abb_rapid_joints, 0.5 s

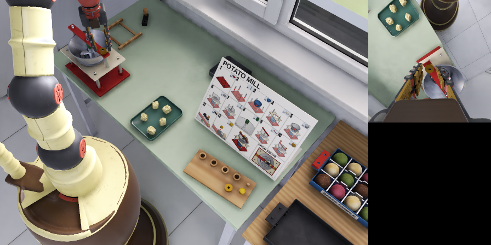R joints -17 6 29 95 1 50 163, 541 161 252, 0 1 -100, -55 83 1, 40. Torso joints 184. Base. Camera -286 -475 1254, 50 18 -85, 33 -94 0
MoveAbsJ [-17.2,6.2,29.1,94.7,0.6,49.8,163.2], vmax, fine, tool0;
g_MoveTo 40.0;
Set_torso [184.0];
Set_base [0.0,0.0,0.0];

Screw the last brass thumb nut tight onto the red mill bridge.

MoveAbsJ [-8.5,-1.3,31.5,103.5,0.5,46.7,142.1], vmax, fine, tool0;
g_MoveTo 44.0;
Set_base [-0.1,-0.2,0.0];
